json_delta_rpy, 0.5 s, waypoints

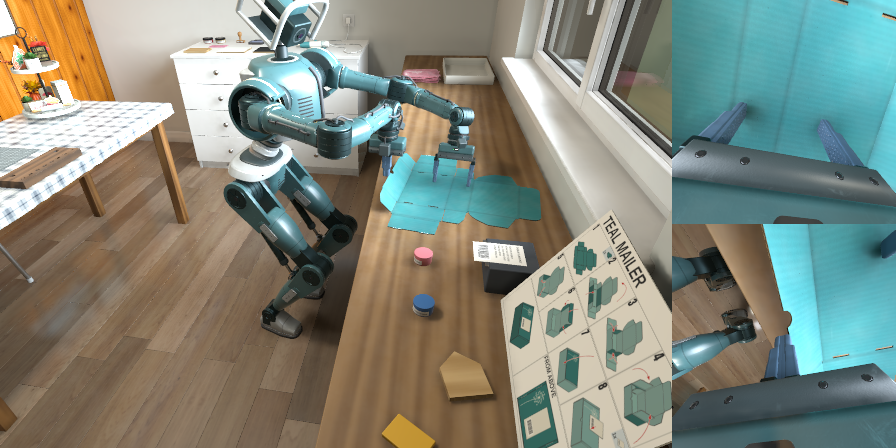R 396 -41 59, -1 1 -100, 100 2 -1, 0. L 598 44 17, 1 -31 -95, -100 -2 0, 100. Base. Camera 722 -1252 694, -33 76 -56, 93 37 -4

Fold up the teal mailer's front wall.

{"right": {"position": {"x": 65.6, "y": -2.8, "z": 2.3}, "rotation": {"roll": 18.7, "pitch": -0.5, "yaw": -0.4}}, "left": {"position": {"x": -2.4, "y": -0.9, "z": -11.0}, "rotation": {"roll": 0.2, "pitch": 0.5, "yaw": -0.3}}, "base": {"forward": 0.1, "left": 0.1, "turn_left": 0.0}}
